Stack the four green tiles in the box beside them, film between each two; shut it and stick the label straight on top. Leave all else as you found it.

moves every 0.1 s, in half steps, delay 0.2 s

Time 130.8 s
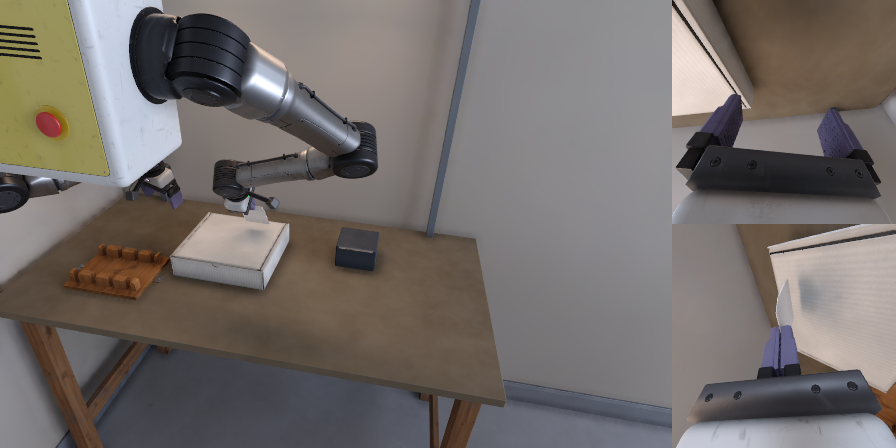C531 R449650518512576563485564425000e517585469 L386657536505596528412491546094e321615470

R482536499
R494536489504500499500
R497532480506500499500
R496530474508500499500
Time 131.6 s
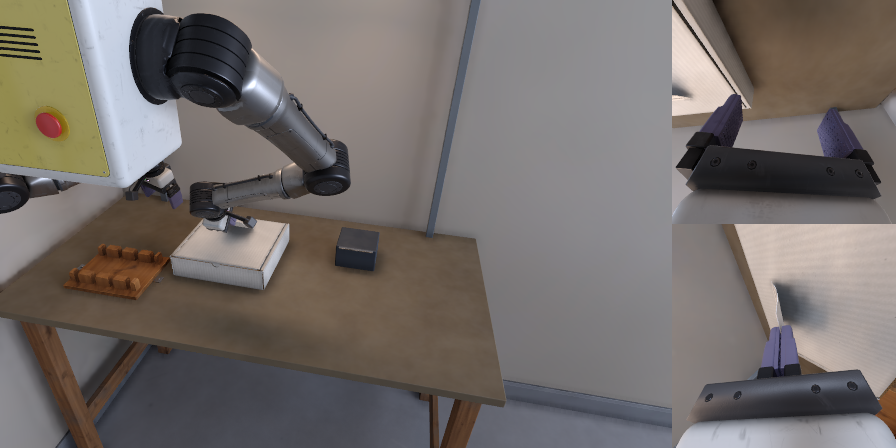C531 R438662515513573567486568428000e505596468 L386657536505596528412491546094e321615470

R495534485506500499500
R498536490506498499500
R499534492506500499516
R499524494504500499500
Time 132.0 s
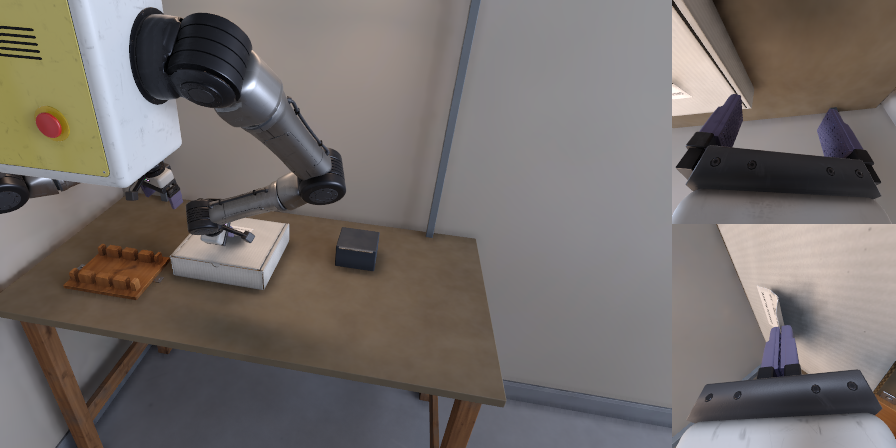C531 R437669511514569571486572432000e502600466 L386657536505596528412491546094e321615470

R498512498
hold
hold
R500498502
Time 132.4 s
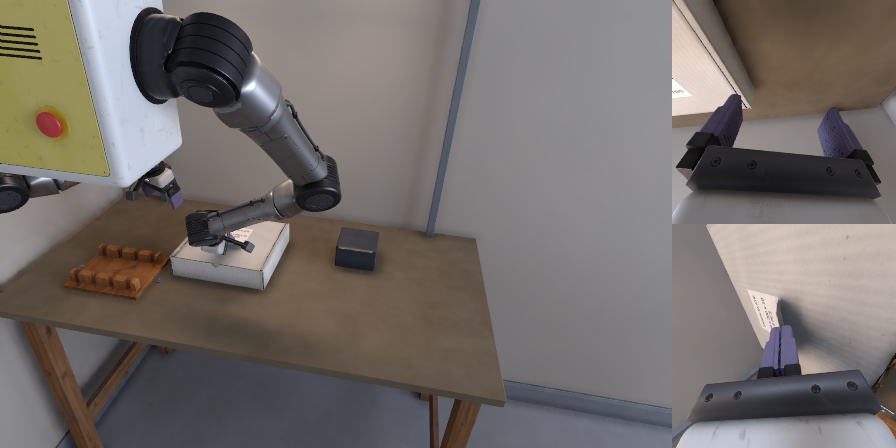C531 R437674510514566573487575435002e500602464 L386657536505596528412491546094e321615470

R500498502500500500500
R500498502
R500498498
R498498488
